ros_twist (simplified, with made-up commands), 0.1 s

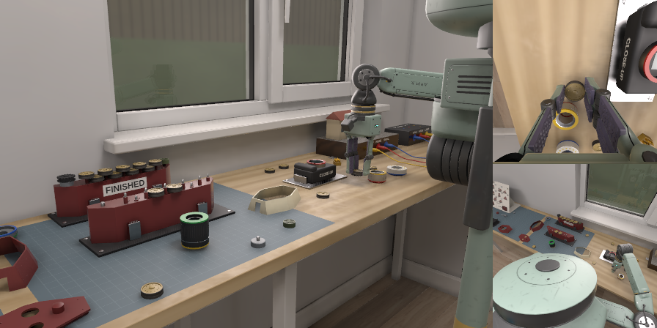R 584 -100 831, 0 0 -100, 98 21 0, 31. Base. Camera -202 725 1113, 84 -49 -24, -51 -86 0

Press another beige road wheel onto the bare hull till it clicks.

twist: {linear: {x: 0.004, y: 0.034, z: 0.220}, angular: {x: 0.00, y: 0.00, z: 0.00}}
gripper: {position: 0.000}
cmd_vel: {linear: {x: 0.000, y: 0.000}, angular: {z: 0.00}}
